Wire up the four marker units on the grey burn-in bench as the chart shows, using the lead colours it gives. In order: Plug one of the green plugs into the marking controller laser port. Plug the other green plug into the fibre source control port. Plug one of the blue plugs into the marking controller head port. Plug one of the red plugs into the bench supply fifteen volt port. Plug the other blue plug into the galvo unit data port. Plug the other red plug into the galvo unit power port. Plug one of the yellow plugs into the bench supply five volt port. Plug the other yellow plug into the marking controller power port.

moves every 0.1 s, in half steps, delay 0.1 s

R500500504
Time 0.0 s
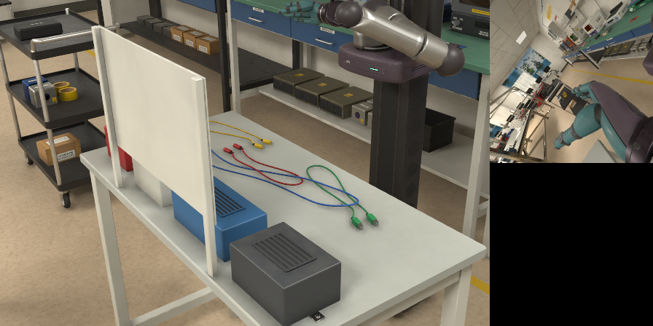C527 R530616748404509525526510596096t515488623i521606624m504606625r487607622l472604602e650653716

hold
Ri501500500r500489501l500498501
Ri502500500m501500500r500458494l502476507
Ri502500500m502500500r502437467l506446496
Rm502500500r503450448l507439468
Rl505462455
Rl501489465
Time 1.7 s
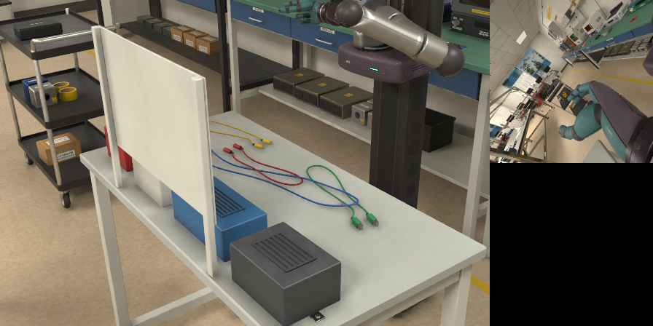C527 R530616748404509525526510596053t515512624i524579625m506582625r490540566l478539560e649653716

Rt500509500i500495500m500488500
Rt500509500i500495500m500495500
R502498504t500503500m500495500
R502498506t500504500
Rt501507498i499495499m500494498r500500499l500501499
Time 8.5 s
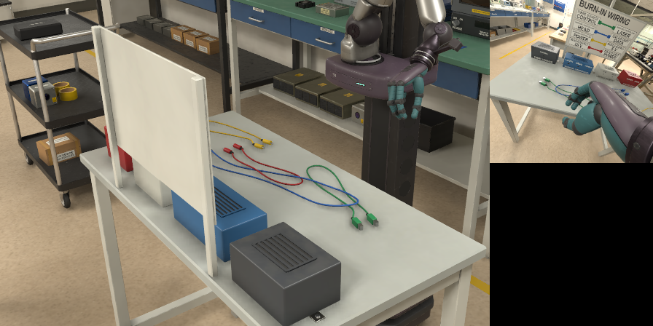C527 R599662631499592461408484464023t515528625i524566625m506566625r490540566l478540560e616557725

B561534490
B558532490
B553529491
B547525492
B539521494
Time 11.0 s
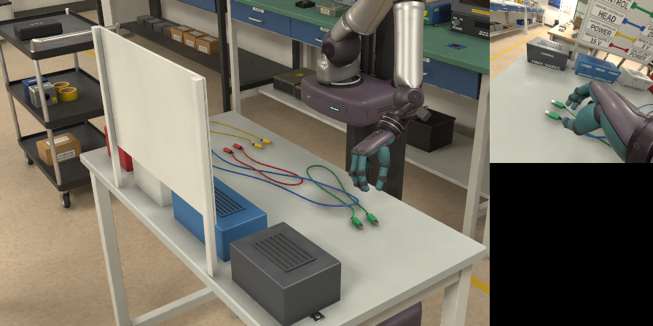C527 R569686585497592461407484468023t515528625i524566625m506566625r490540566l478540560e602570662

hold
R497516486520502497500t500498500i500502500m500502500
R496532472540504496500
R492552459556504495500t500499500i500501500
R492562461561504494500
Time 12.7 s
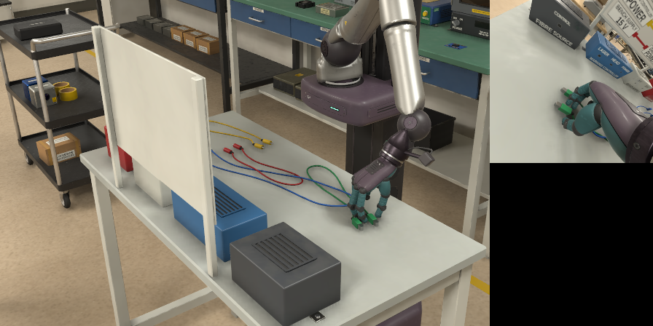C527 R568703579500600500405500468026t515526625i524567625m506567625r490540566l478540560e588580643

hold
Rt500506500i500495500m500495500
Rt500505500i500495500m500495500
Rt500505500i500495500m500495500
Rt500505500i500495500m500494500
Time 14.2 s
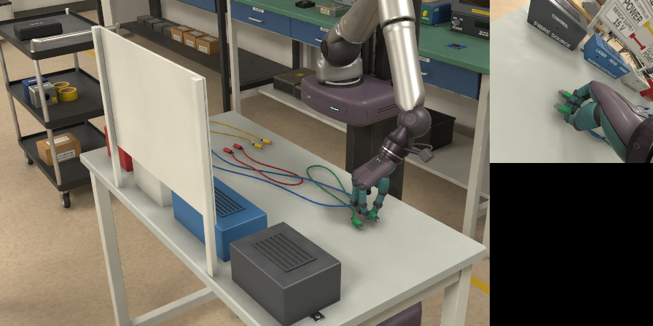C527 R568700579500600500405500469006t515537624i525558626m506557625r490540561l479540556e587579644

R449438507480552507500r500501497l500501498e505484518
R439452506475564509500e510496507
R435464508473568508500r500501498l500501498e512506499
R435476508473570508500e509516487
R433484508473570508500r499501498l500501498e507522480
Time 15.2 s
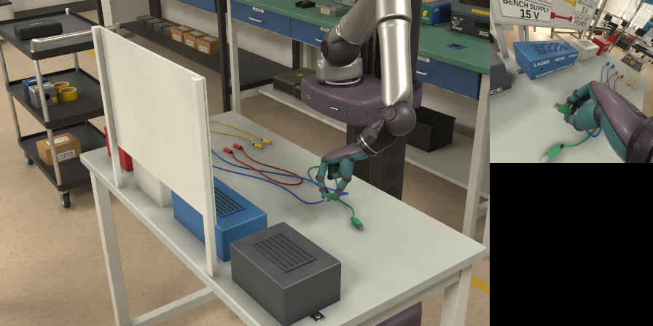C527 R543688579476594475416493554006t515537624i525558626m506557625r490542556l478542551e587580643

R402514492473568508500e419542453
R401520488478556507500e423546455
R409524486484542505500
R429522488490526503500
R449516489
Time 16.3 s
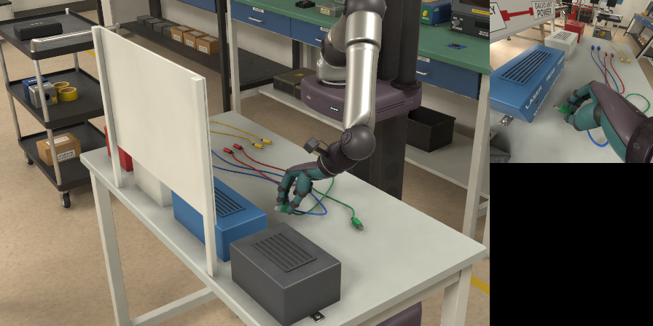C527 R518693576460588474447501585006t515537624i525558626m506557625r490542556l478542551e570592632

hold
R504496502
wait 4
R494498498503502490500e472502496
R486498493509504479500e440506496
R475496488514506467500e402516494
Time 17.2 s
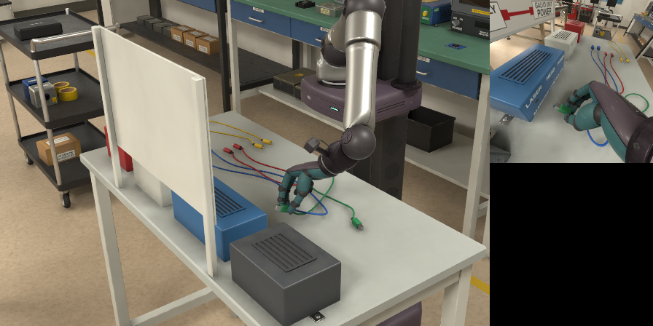C527 R519693575462589475447501585006t515537624i525558626m506557625r490542556l478542551e569591632

R469496484519508459500e382530495
R467496482521508453500e376548494
R467496482521508453500e382564491
R469496486519508457500e406568490
R473496488516506465500
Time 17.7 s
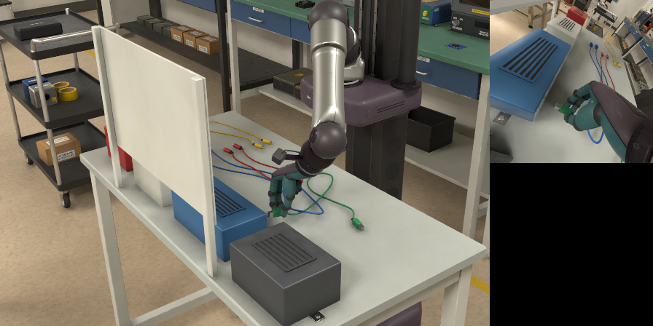C527 R514693572487599489453504588006t515537624i525558626m506557625r490542556l478542551e548597631

R480498493512504473500
R488498495507502480500
R494498500
hold
hold
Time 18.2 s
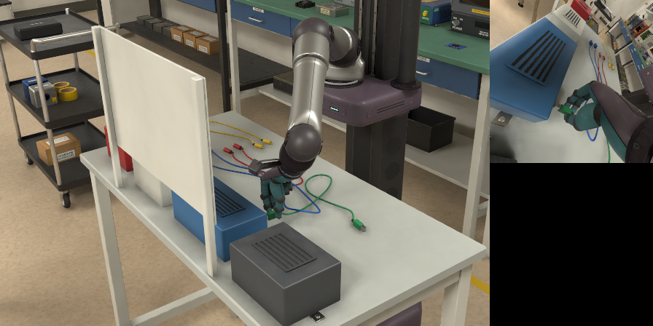C527 R511693571503600496456505590006t515537624i525558626m506557625r490542556l478542551e539607630

hold
R492498498502502498500
R486498493504504496500
R485500491
R486500493
R488498495
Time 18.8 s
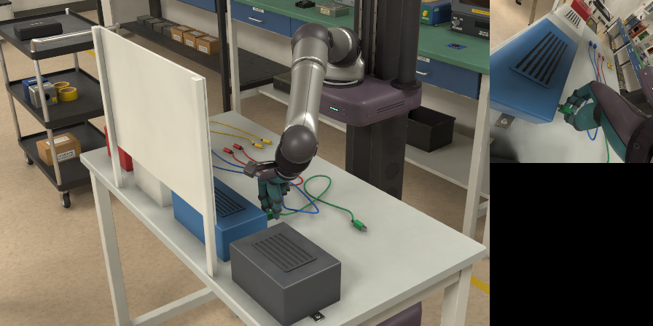C527 R510693570505600498457504590006t515537624i525558626m506557625r490542556l478542551e538611629

R488496495
hold
R490498497
hold
hold
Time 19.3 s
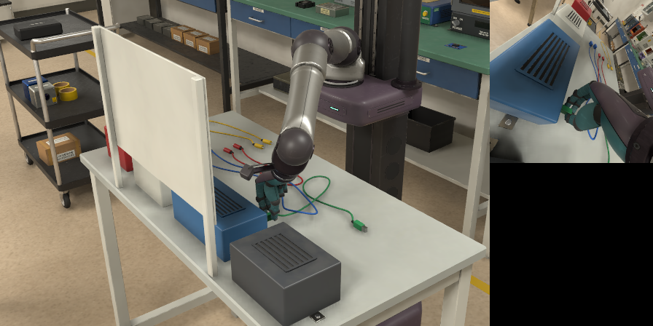C527 R509693569506600498457504590006t513537624i524558626m505557625r490542556l478542551e538614628

hold
R500494504
R507492508
R509492511
R511492511
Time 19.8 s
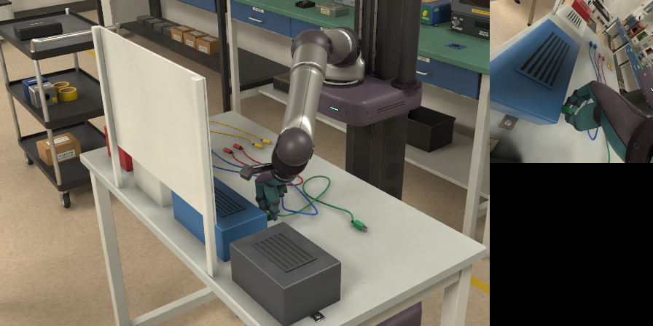C527 R508693569505600498457504590006t513537624i524558626m505558626r490542556l478542551e538613628

R509496509500498500500
hold
hold
hold
R500498500502504498500
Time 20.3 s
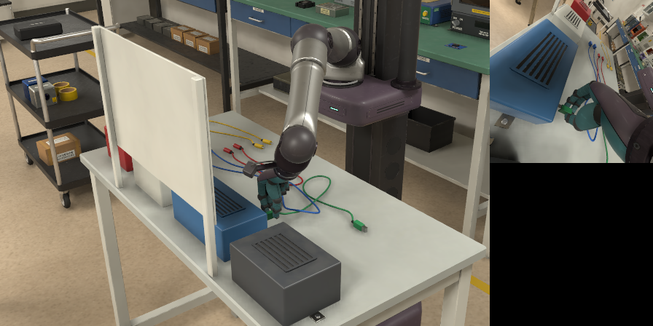C527 R510692570505600498457504590006t514537624i525558626m506558626r490542556l478542551e538610629

R498496498502508498500
R494496496502508498500
R492496496
R490498495
R490498495
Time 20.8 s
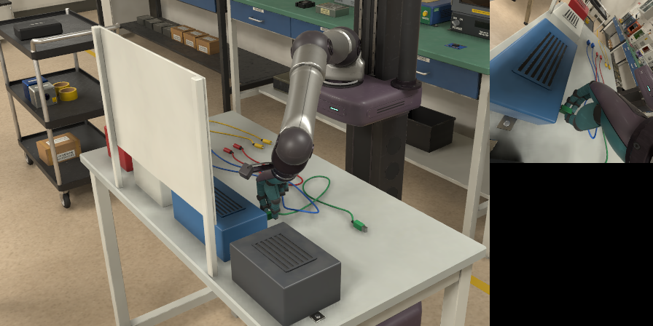C527 R509692569506600499460503592006t514537624i525558626m506558626r490542556l478542551e538614628

R492498498
hold
hold
R492496500
hold
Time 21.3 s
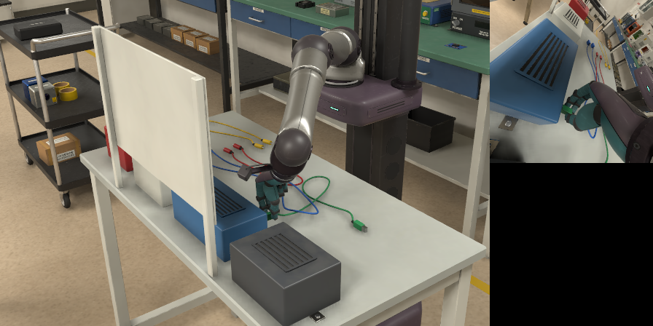C527 R509692568507600500460503592006t513537624i524558626m505558626r490542556l478542551e538617627

hold
hold
R502496504500498500500
R507496510502496498500
R511496513
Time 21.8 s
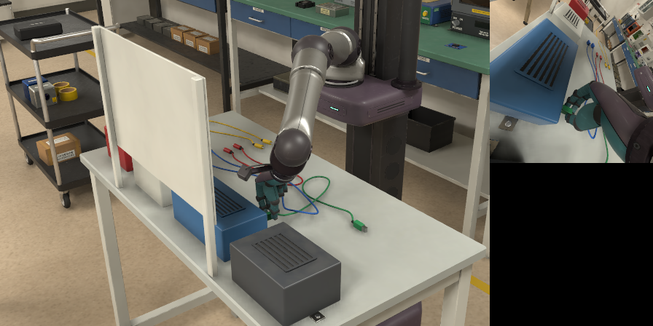C527 R509692568507600500460503592006t513537624i524558626m505558626r490542556l478542551e538617627

R511498513502496498500
R509498509502498500500
hold
hold
hold
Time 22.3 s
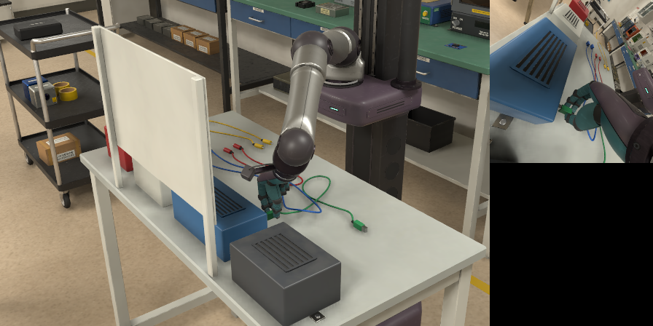C527 R510692570507600502458502591006t514537624i525558626m506558626r490542556l478542551e538615628

R496500500504504500500
R494504498508508500500
R492504496
R492502498
R490498497502502500500
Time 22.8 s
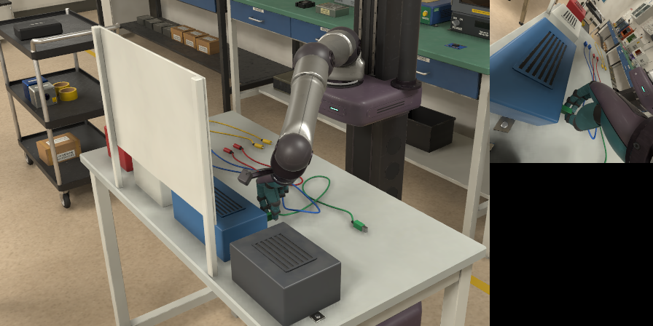C527 R509693569507600505461498592006t514537624i525558626m506558626r490542556l478542551e539621626

R488498497
hold
hold
hold
hold
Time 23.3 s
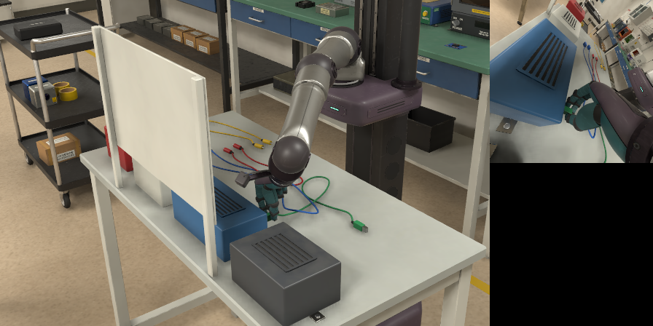C527 R508693568508600506462497592006t513537624i524558626m505558626r490542556l478542551e540628625

hold
R513502513502500504500
R534506526505498508500
R552516535511496515500
R560526538517494521500
R548536529517496519500
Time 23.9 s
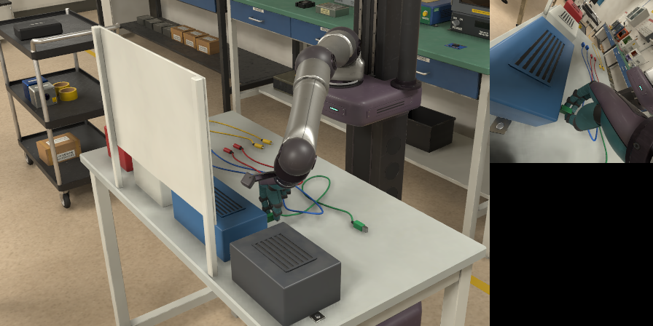C527 R511694571504600509461494592006t513537624i525558626m506558626r490542556l478542551e540621625

R531540520513498515500
R515536511
R505526508
R502514504
hold
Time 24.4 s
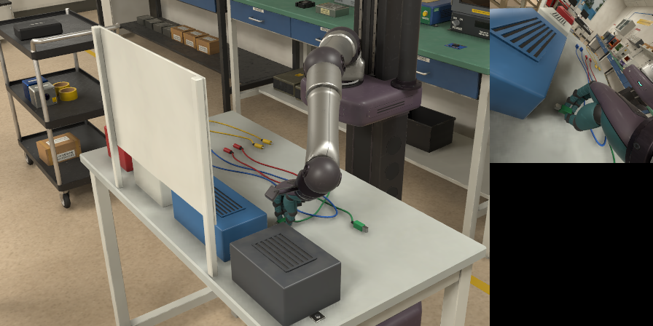C527 R517701574495598517461483590006t513537624i525558626m506558626r490542556l478542551e545624624

hold
hold
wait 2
Rt503519493i497490496m500490495r500501501l500500501
Rt502508497i498497498m500497498r500499502l500500503
Rt502495499i500504499m500505499r500499505l501498506
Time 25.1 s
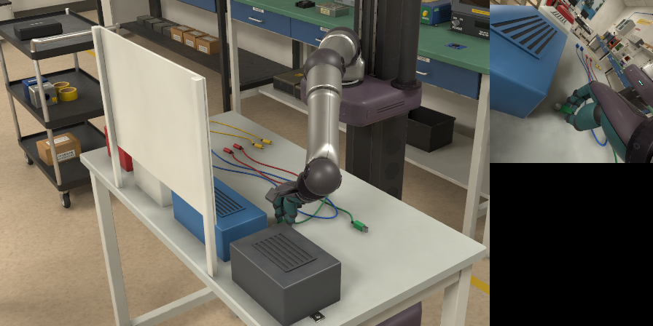C527 R518702574495598517461483590006t514537624i524559626m506558626r490542556l478542551e545624623

Rt501491500i500507500m500508500r500499508l501498506
Rt501490501i500506500m501508500r500499507l501498505
Rt501490501m501504500
Rt501491501i500501500m500501500r500500502
Rl500500501
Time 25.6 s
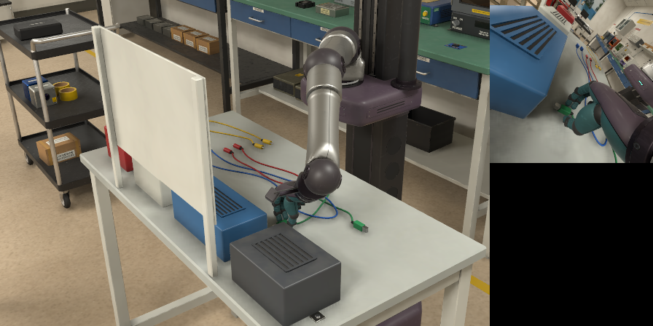C527 R518702575495598517461483590022t515530624i524566625m507566625r490540565l479539559e545624623

R504500504498492506500t500494501
R506500506493482514500t500494501
R507500508489474519500
R509500511489472519500
R509500511491476517500t499495502
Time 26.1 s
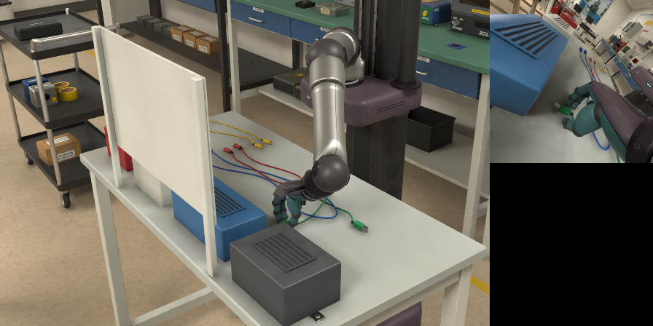C527 R518702575487598512454483587025t516527624i524566625m506566625r490540566l479539560e547619624

R505500508493482514500
R504500506496488508500t497497501
Rt497498500
Rt496499500
R502502504
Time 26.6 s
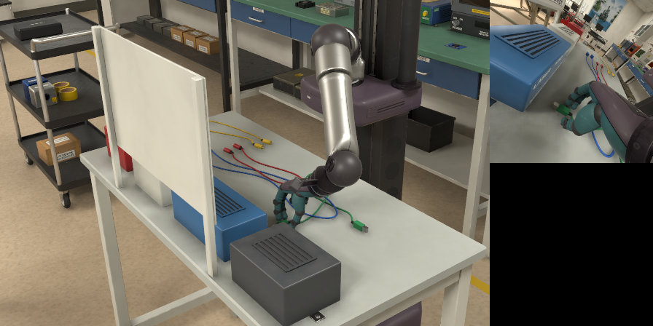C527 R518702575479598506446483583026t517525625i524566625m506566625r490540566l479539560e549610626

hold
Rt497500500
hold
Rt497500500
Rt497500500
R498502502t497500500
R496504502
Rt498500500
R498504502t499500500
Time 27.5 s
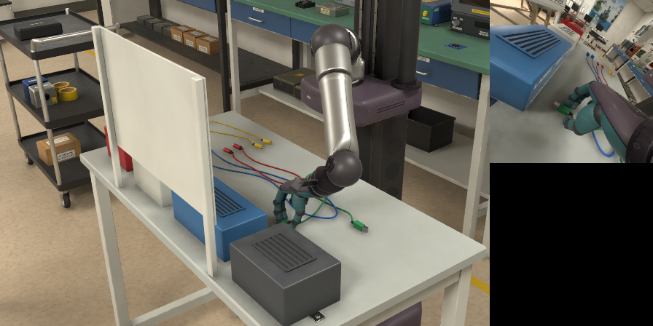C527 R518702575479598506446483583024t513527625i524566625m506566625r490540566l479539560e549610626

hold
Rt501500500
hold
Rt502500500
Rt502505500i500495500m500495500
hold
Rt502505500i500495500m500495500
Rt501504500i500494500m500495500
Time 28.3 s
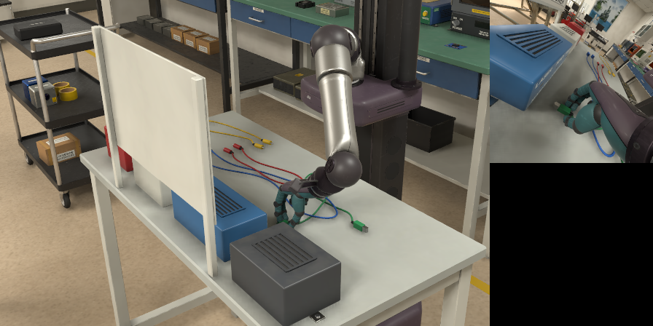C527 R518702575479598506446483583015t514532624i524562625m506562625r490540566l479539560e549611626

Rt501504500i500495500m500495500
Rt501499500i500499500m500495500
Rm500495500
Rm500495500
Rt501506499i499495499m500498499
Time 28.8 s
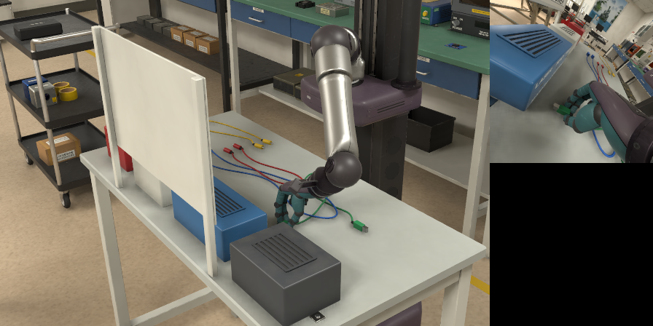C527 R518702575479598506446483583009t515533624i524560626m506555626r490540566l479539560e549611626

Rt502516495i498490497m500494496r500500498l500500498
Rt503525491i497486495m499490494r500500497l501500497
Rt503527489i497485494m499488493
R500476504494502500500r500500497l501501497
R502432508484502495500r500500497e496428526
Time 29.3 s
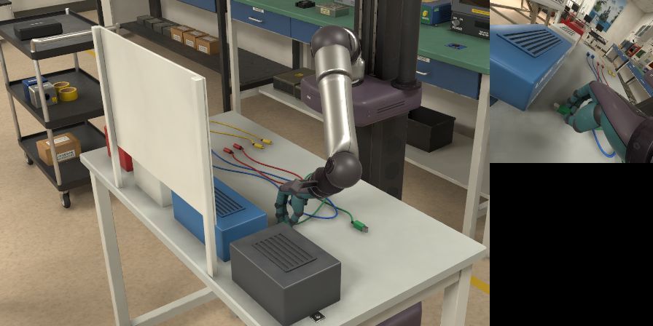C527 R518702575479598506446483583006t515535624i524558626m506555625r490540563l479539557e549611625

R503400510469504490500l500500498
R507396514453508483500t503527489r500500497l500500498
R509418519441510478500
R511442519435512474500i497485494m498488494r500501497l500501498
R511460519431512474500
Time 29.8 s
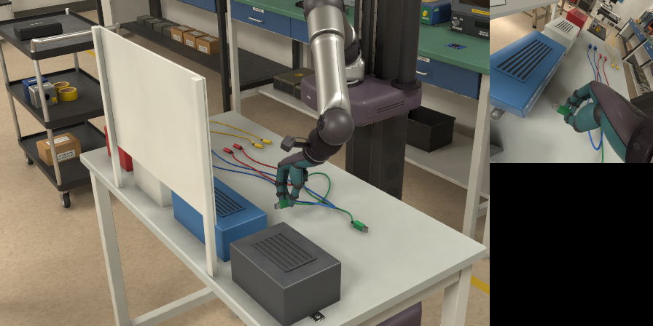C527 R519687576487597481449510586005t514536624i524557626m507555625r490540559l479540553e546590636

R513474519431510474500
R513484519431510474500m500487493r500501499l500501499
R511492519431510474500
R511498517431512474500
R509502515431512474500r500501499l500500499
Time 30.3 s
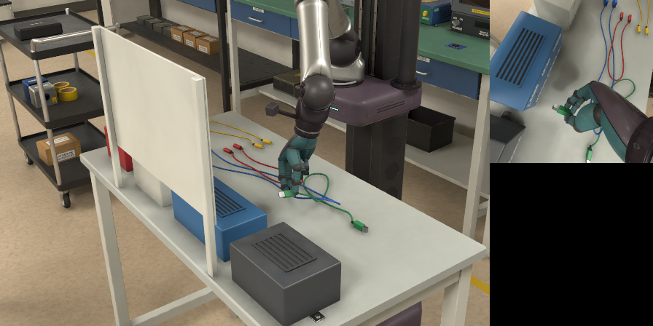C527 R522682577500579439461556573005t514535624i524557626m506555625r490542557l478542552e539572655

R507506510431512474500e468476556
R502510508431510474500e467490540
R496516504435510476500e477502515
R490524497443508478500e491512487
R487526491457506483500e498520470
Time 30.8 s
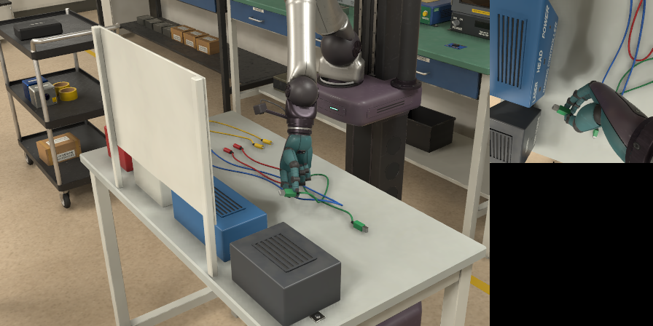C527 R522683577504544410478588542005t514535624i524557625m506555625r490542556l478541551e534566666

R483526489473502490500
R485518491484500495500
hold
R494504500
hold
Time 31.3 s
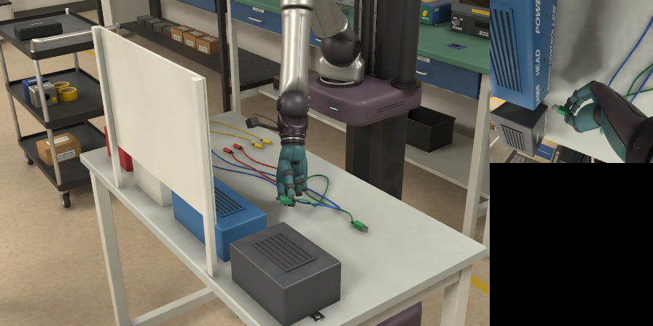C527 R520687575505528404485595527005t514535624i524557625m506555625r490542556l478541551e533570661

hold
hold
hold
R496508504500492494500
R490518503501484488500
R478522501501478484500
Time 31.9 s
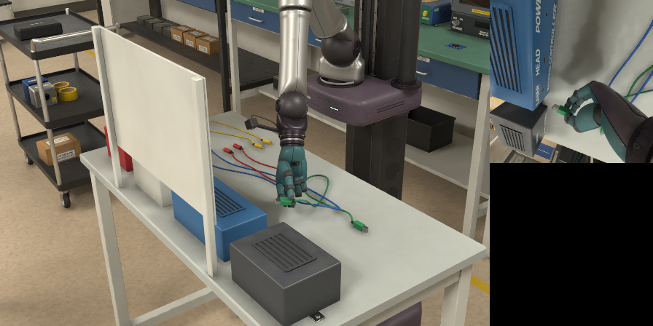C527 R519688575507528404485595527005t514535624i524557625m506555625r490542556l478541551e531571661

R470518498499474482500
R464512496495472482500
R460508496495472482500
R460508494493470480500
R464512494495470480500
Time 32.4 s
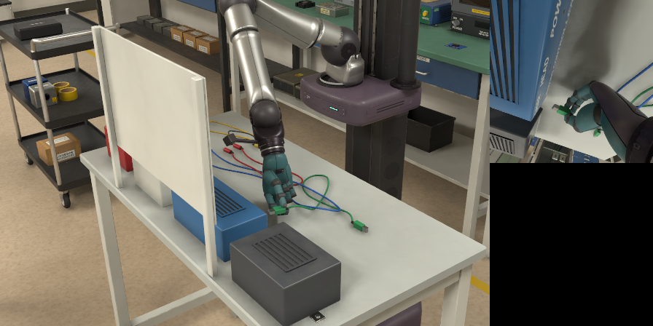C527 R514693574527527408492596525005t513535624i524557625m506555625r490542556l478541551e493596683

R470514496495474480500
R478512499497478484500
R488508501
hold
hold
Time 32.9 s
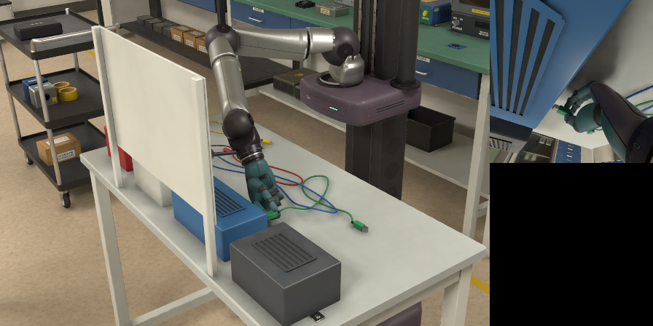C527 R510695574543521412499597523005t513535624i524557625m506555625r490542556l478541551e481625696

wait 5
R502500500
hold
hold
hold
R492498498500498498500
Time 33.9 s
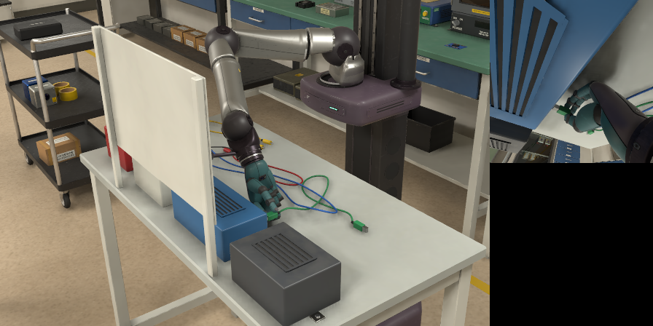C527 R510695573544521413500597523005t513535624i524557625m506555625r490542556l478541551e481627696

R486498493500496498500
R483498491500494496500
R487496491500496498500
R488498493
R488498493
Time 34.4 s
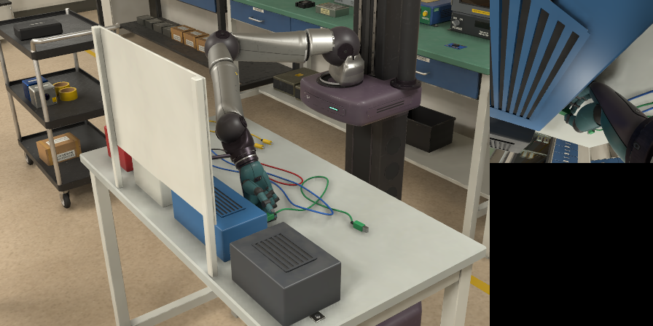C527 R508695572547520414501597523005t513535624i524557625m506555625r490542556l478541551e481630695

hold
hold
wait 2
R490496495t506530487i497484494m499485493
R484496493m499485492
R481494489t506531486
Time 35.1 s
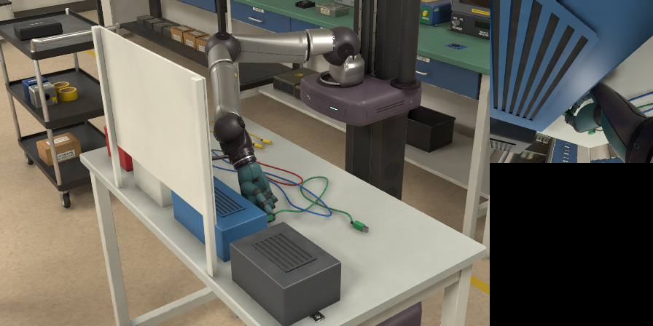C527 R507695571547520414501597523005t512535624i524556626m506555625r490542556l478541551e481631694

R481494489i496483493m500484492
R477494487
R475494484
R477494487
hold
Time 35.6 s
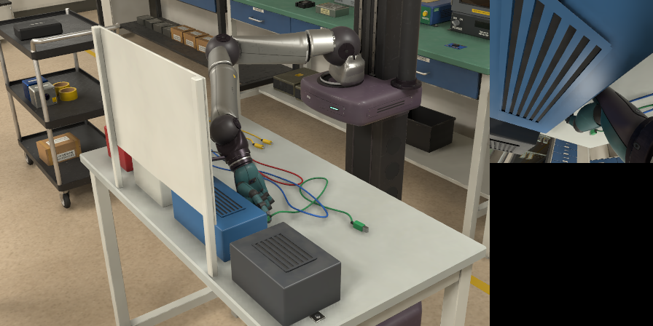C527 R505695570548521415501597524005t512536624i525556626m508555626r490542556l478541551e481632693

hold
hold
R490494497
R498494502
R504496506
R506496506
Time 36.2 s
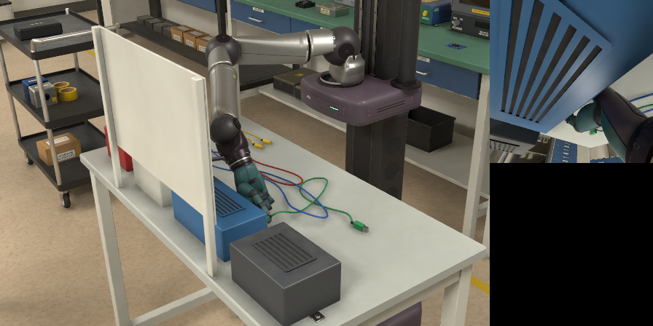C527 R505695570548521415501597524005t512536624i525556626m508555626r490542556l478541551e481632693

R506496506
hold
hold
Rt505532486
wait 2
Rt505529487i495484493m497485492l500500501
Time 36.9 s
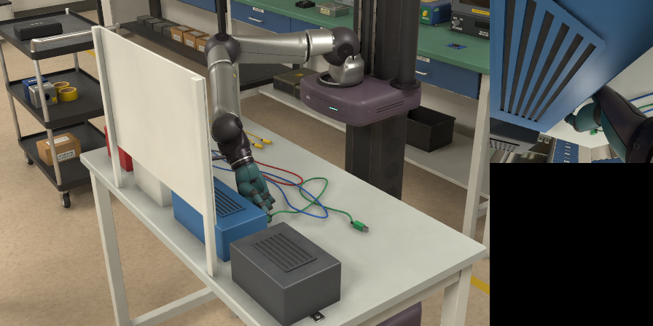C527 R505695570547520414501597523005t514536624i525556626m509555626r490542556l478541551e481631694

R504494504502500502500t503515495i497494497m497494496r500498502l501499503
R502492504508500506500t501498499i499505499m497505498r500498507l501498507
R502490504515500511500t500492500i500509499m498510499r500498509l500499505
R499490510525500516500t500491500i500508499m500510499l500499503
R495484516531500520500m499507501r500501503l500500502
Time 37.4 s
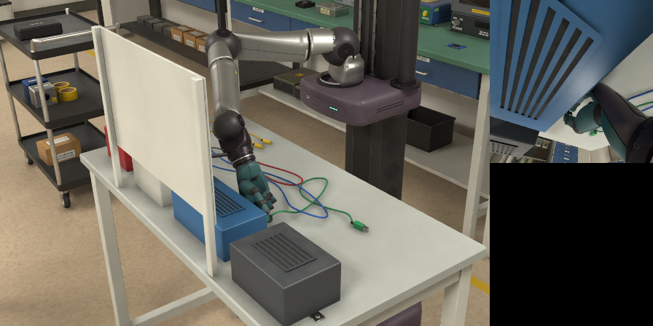C527 R506694571546526415497596528016t515532624i524563625m507562625r490540564l478540557e481628693

R488476535527502520500t500498500i500501500m499502500r500500501
R487458555517504519500l500500502
R499432574514512531500m500499500
R519406581515516547500l501500501e573312523
R544400569522514559500e611288485
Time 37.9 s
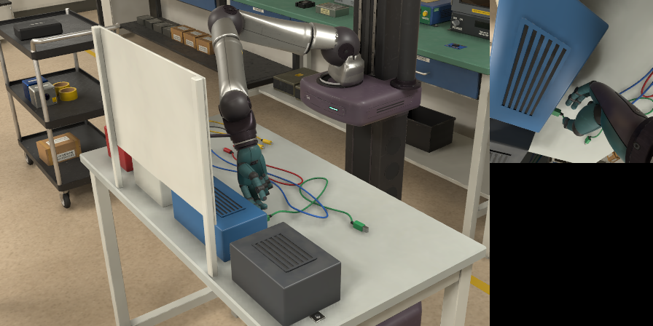C527 R503688579537545419484589542023t515528624i524566625m506566625r490540566l478539559e485611692

R557410552528508566500e633308454
R560428528534498566500e629360430
R557444512538488566500
R554460499542480563500
R551470493544472559500
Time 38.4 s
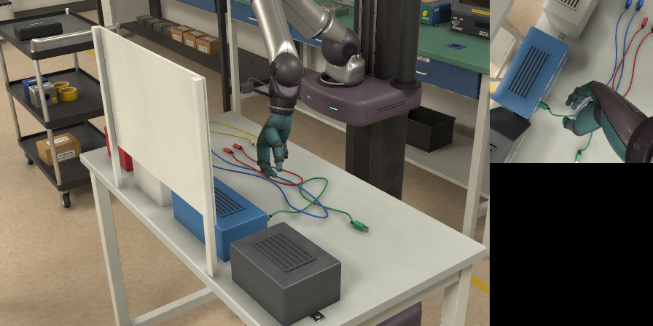C527 R513674588510571431450564558023t515528624i524566625m506566625r490540566l479539559e507577685

R551478487545468557500
R553486485545462555500
R555490485539456554500
R557494485535450550500
R557496487527444546500
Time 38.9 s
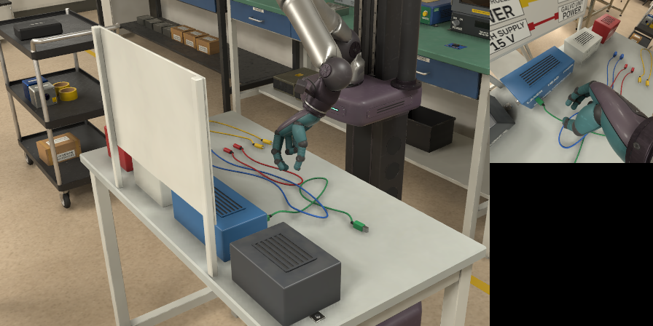C527 R522671586493589455419521554023t515528624i524566625m506566625r490540566l479539559e521573667

R557500489521438541500
R559504490516432535500
R559508490512428531500
R559512490508426527500
R559516492507426524500
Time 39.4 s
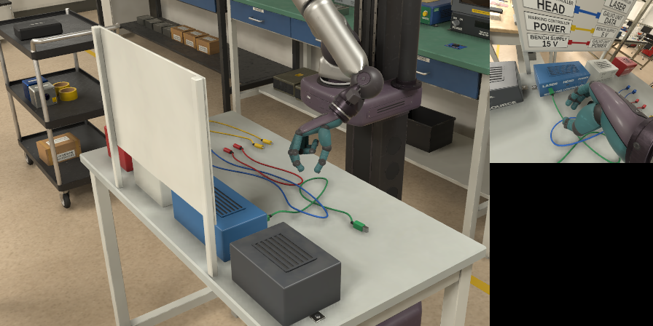C527 R533672583487592463401492514023t515528624i524566625m506566625r490540566l479539559e530573660

R561520492507426524500
R563524490505424524500
R569536488505424524500e501514480
R573548486503426522500
R575562489503440518500
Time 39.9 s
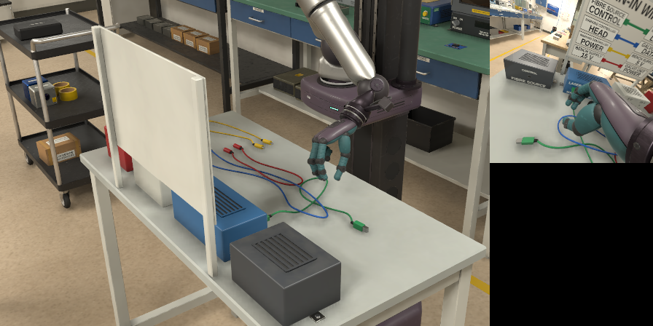C527 R545677581491592461410476463023t515528624i524566625m506566625r490540566l479539559e533572658

R571566488501456512500
R559560492
R540544494500488502500
R522526499
hold
